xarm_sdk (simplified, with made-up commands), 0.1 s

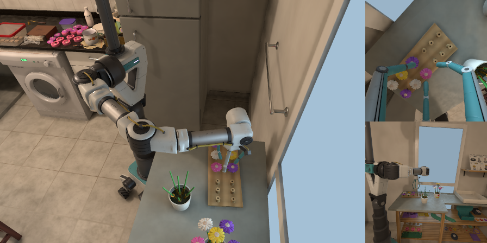R 601 28 145, -5 -3 -100, -66 -75 6, 65, tips 0 -39 200, 34 19 200, -33 19 200. Base. Camera 907 -568 1127, -47 50 -73, 76 65 -5
arm.set_servo_cartesian([601.4, 28.3, 144.8, 176.6, 1.1, -41.1])
arm.set_gripper_position(315)
arm.move_thumb(0.0, -39.0, 199.5)
arm.move_index(33.7, 19.4, 199.6)
arm.move_middle(-33.4, 19.2, 199.6)
base.move(0.0, 0.0, 0.0)

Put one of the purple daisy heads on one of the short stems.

arm.set_servo_cartesian([606.2, 71.7, 111.7, 179.3, 0.1, -41.1])
arm.set_gripper_position(318)
arm.move_thumb(0.0, -39.2, 199.5)
arm.move_index(34.1, 19.5, 199.7)
arm.move_middle(-33.3, 19.4, 199.4)
